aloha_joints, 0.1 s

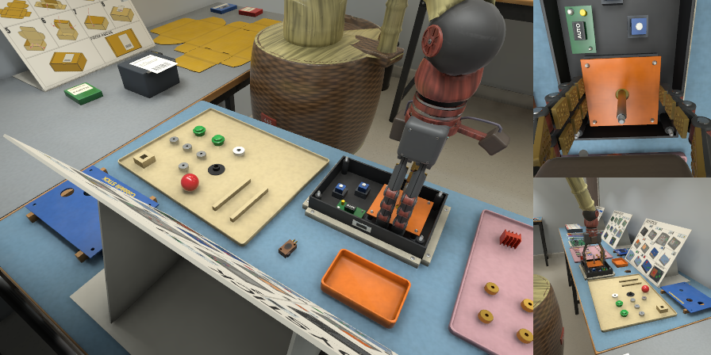R joints -58 18 36 91 -1 35 136, 327 464 37, 1 0 -100, -98 -21 -1, 87. Torso joints 247. Camera 764 599 457, -51 -55 -66, -72 69 -1
[-1.004, 0.309, 0.625, 1.593, -0.011, 0.607, 2.376, 0.66, 0.247]

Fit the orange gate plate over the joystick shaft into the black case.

[-1.004, 0.312, 0.624, 1.590, -0.010, 0.609, 2.375, 0.77, 0.247]
